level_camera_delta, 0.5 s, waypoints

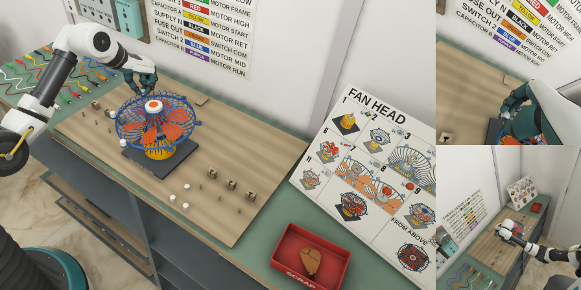R -207 577 765, 0 100 0, 77 0 63, 6, tips 15 35 124, 24 56 125, 6 57 125, -10 43 56, -22 42 51. Base. Camera 731, 1 72 69, 100 -1 0

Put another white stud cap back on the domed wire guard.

R500501501500500500504t500497500i500503500m500503500r500500500l501499501 B500500500
